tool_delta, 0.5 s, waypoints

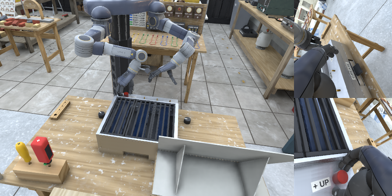R -98 642 873, 0 100 0, -79 0 -62, 41, tips 15 19 124, 24 75 125, 7 75 125, -10 40 63, -22 40 57. L 118 602 939, -5 94 -34, 99 0 -15, 96, tips 15 31 112, 21 -124 112, 4 -125 114, -12 -125 109, -29 -120 89. Base. Camera 761, 2 61 79, 100 -4 0

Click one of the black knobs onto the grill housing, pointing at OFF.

R500500485500500500499t500500500i500500500m499499499r500500503l501499502 L500500500t499500500m500500500r500499500l500500500 B500500500
